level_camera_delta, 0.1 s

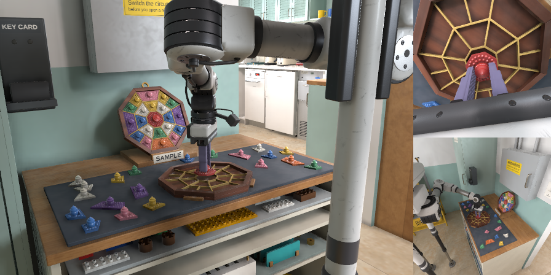R -12 308 920, -1 100 1, -24 1 -97, 25. Base. Camera 365, -1 24 97, 100 3 0

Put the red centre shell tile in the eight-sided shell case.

R502503500499500500476
